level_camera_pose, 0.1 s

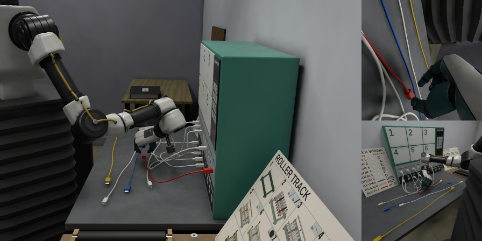R -134 527 1338, -9 76 65, -99 0 -14, 12, tips 15 28 125, 16 65 126, 6 44 74, -10 40 66, -22 39 59. Base. Camera 1386, 1 28 96, 100 -2 0
R466632585491576565401500486012t500500500i500500500m500500500r500500500l500500500 B500500500

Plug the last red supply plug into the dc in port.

R466633587491576565401500486012l500500499
